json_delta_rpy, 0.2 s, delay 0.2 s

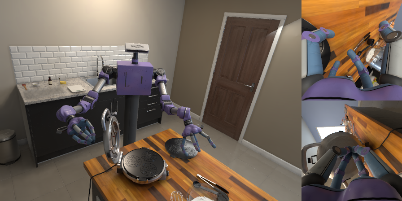R 898 -355 208, 74 62 -26, -59 43 -68, 3, tips 0 -12 180, 11 0 180, 0 11 181, -11 0 180. L 913 331 97, 67 22 -71, 27 82 50, 170, tips 0 110 179, 80 0 179, 0 -80 179, 7 0 165. Camera 1818 -273 873, -89 23 -40, 21 97 10

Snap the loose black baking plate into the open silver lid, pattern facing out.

{"right": {"grip": 0.00}, "left": {"position": {"x": 0.6, "y": 0.3, "z": -14.2}}}
